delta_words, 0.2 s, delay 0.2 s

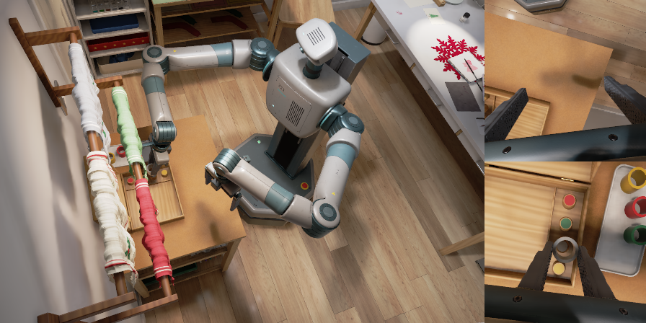R -201 1357 664, -24 97 -8, -33 -1 94, 41. L 77 1237 509, 0 100 0, 68 0 -73, 128. Base. Camera 1448, 11 88 46, 99 -13 0

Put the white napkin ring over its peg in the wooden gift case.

R right 1 down 6 near 4 tipaway 0 close 6 L right 0 tipaway 0 B500500500
